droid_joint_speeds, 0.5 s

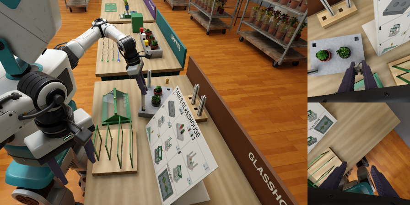R joints 146 53 -110 124 131 -94 101, 301 -209 302, 0 0 -100, -57 -82 0, 72. L joints 125 80 -114 133 -92 83 -128, 391 321 175, 30 0 -96, 0 -100 0, 19. Torso joints 390. Base. Camera 522 -442 768, -8 75 -66, 99 13 3

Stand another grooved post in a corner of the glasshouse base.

[0.00, 0.00, 0.00, 0.00, 0.00, 0.00, 0.00, 0.44, -0.05, 0.00, -0.02, 0.01, -0.06, -0.04, 0.01, 0.99, 0.000, 0.000, 0.000, 0.000]
